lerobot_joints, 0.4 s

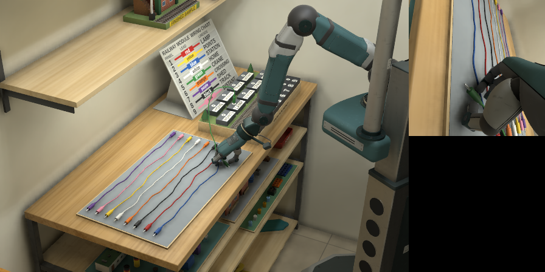R joints -57 50 118 -29 -28, 347 433 826, 31 -6 -95, 19 98 0, 11, tips 18 29 106, 17 65 108, 6 43 74. Torso joints 697. Base. Camera -1200 1541 2102, 71 -47 -52, -55 -84 0
{"j1.pos": -56.8, "j2.pos": 50.4, "j3.pos": 117.7, "j4.pos": -28.9, "j5.pos": -28.4, "grip.pos": 11, "thumb_x.pos": 17.8, "thumb_y.pos": 28.7, "thumb_z.pos": 106.3, "index_x.pos": 17.5, "index_y.pos": 65.2, "index_z.pos": 107.6, "middle_x.pos": 6.4, "middle_y.pos": 43.3, "middle_z.pos": 74.0, "t1.pos": 697.2, "forward.pos": 0.0, "left.pos": 0.0, "turn_left.pos": 0.0}

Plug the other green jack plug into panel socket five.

{"j1.pos": -56.8, "j2.pos": 50.5, "j3.pos": 117.6, "j4.pos": -28.8, "j5.pos": -28.4, "grip.pos": 2, "thumb_x.pos": 17.9, "thumb_y.pos": 33.7, "thumb_z.pos": 106.3, "index_x.pos": 18.1, "index_y.pos": 57.7, "index_z.pos": 107.8, "middle_x.pos": 6.4, "middle_y.pos": 43.4, "middle_z.pos": 74.2, "t1.pos": 697.1, "forward.pos": 0.1, "left.pos": 0.0, "turn_left.pos": 0.0}
